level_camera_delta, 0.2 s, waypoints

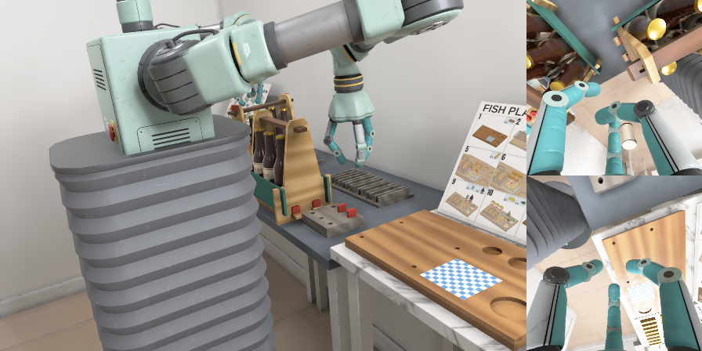R 169 286 916, 3 100 3, 92 -2 -40, 36, tips 0 -26 147, 22 13 146, -22 13 147. L -62 218 1452, -1 100 -2, 44 -1 -90, 35, tips 0 -17 121, 26 -15 146, -26 -15 147. Base. Camera 538, -4 31 95, 99 11 0

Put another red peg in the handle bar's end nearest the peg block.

R497527561500519501501i500500500m500500500 L496502510501500500501t500500502i500500500m500500500 B500500500
